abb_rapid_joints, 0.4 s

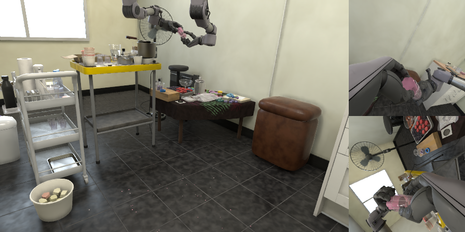R joints 9 -1 67 89 -79 52, 443 1 987, -9 85 51, 43 50 -75, 31, tips 15 24 124, 23 70 125, 5 70 124, -12 43 55, -28 40 51. L joints 9 2 91 69 -80 -5, 457 49 1020, -38 -80 -46, -89 45 -4, 26, tips 15 -28 124, 22 -69 125, 5 -68 126, -12 -43 56, -28 -40 51. Torso joints 637. Base. Camera -1210 -704 1009, 85 39 -34, 43 -90 4
T_ROB_R: MoveAbsJ [9.1,-1.0,67.0,89.2,-78.5,52.0], vmax, fine, tool0;
T_ROB_R: g_MoveTo 31.1;
T_ROB_R: Set_thumb [15.4,24.0,123.9];
T_ROB_R: Set_index [22.5,69.9,125.1];
T_ROB_R: Set_middle [5.0,70.4,124.5];
T_ROB_R: Set_ring [-11.8,42.8,55.2];
T_ROB_R: Set_little [-27.8,40.3,51.1];
T_ROB_L: MoveAbsJ [8.7,1.8,91.4,69.4,-80.2,-4.7], vmax, fine, tool0;
T_ROB_L: g_MoveTo 26.1;
T_ROB_L: Set_thumb [14.6,-27.7,124.1];
T_ROB_L: Set_index [22.5,-69.4,125.2];
T_ROB_L: Set_middle [5.0,-68.2,125.7];
T_ROB_L: Set_ring [-11.8,-43.4,55.7];
T_ROB_L: Set_little [-27.7,-39.9,51.3];
Set_torso [637.3];
Set_base [0.0,0.0,0.0];

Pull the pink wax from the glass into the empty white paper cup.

T_ROB_R: MoveAbsJ [9.2,-0.7,66.6,89.3,-78.7,51.7], vmax, fine, tool0;
T_ROB_R: g_MoveTo 16.2;
T_ROB_R: Set_thumb [19.9,61.3,108.8];
T_ROB_R: Set_index [22.5,51.5,119.9];
T_ROB_R: Set_middle [4.0,50.5,115.6];
T_ROB_R: Set_ring [-11.7,42.9,55.1];
T_ROB_R: Set_little [-27.8,40.3,51.2];
T_ROB_L: MoveAbsJ [9.6,3.6,92.2,70.9,-80.7,-3.3], vmax, fine, tool0;
T_ROB_L: g_MoveTo 11.1;
T_ROB_L: Set_thumb [18.7,-59.2,111.5];
T_ROB_L: Set_index [21.5,-54.0,120.7];
T_ROB_L: Set_middle [5.0,-49.0,117.6];
T_ROB_L: Set_ring [-11.7,-43.5,55.7];
T_ROB_L: Set_little [-27.6,-40.4,50.7];
Set_base [0.0,-0.1,0.0];
